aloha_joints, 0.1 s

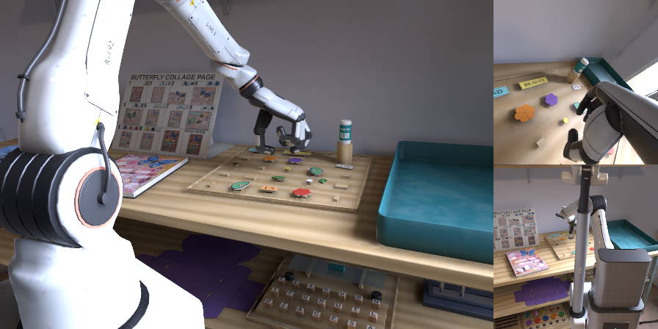R joints -22 23 97 -60 62 76, 675 131 61, -1 1 -100, 71 -71 -1, 21, tips 24 37 155, 24 97 156, 9 62 105, -14 57 93, -31 56 85. Torso joints 401. Base. Camera -88 -465 353, 69 66 -31, 68 -73 -4
[-0.389, 0.407, 1.701, -1.049, 1.075, 1.325, 0.16, 0.024, 0.037, 0.155, 0.024, 0.097, 0.156, 0.009, 0.062, 0.105, -0.014, 0.057, 0.093, -0.031, 0.056, 0.085, 0.401, 0.000, 0.000, 0.000]

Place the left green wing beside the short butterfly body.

[-0.289, 0.415, 1.701, -1.037, 0.953, 1.264, 0.15, 0.024, 0.036, 0.155, 0.024, 0.097, 0.156, 0.009, 0.062, 0.105, -0.014, 0.057, 0.094, -0.030, 0.056, 0.085, 0.401, 0.000, 0.000, 0.000]
